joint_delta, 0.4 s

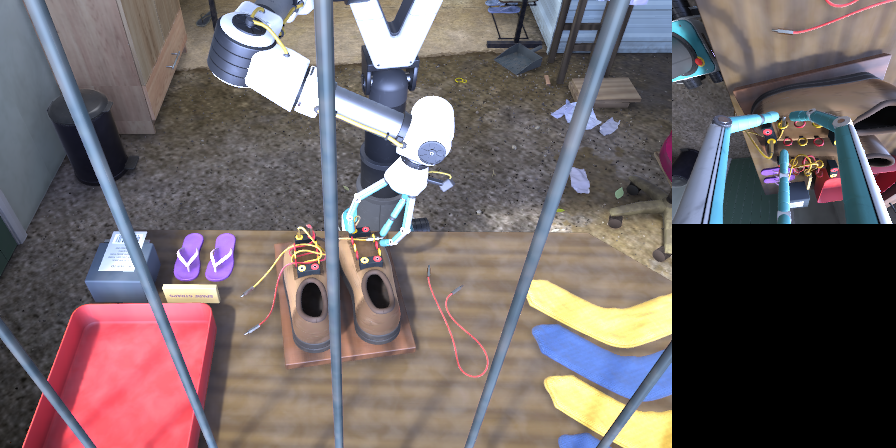R joints 99 26 -115 100 -93 84 -64, 463 -112 908, 3 -30 -95, 74 -64 22, 49, tips 0 -16 199, 14 8 199, -52 30 200. Torso joints 398. Base. Camera 1298 -304 1835, -69 8 -72, 14 99 -2

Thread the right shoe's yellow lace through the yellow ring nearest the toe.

R496511498500502500517501t500500500i501500500m501500500 B500500500
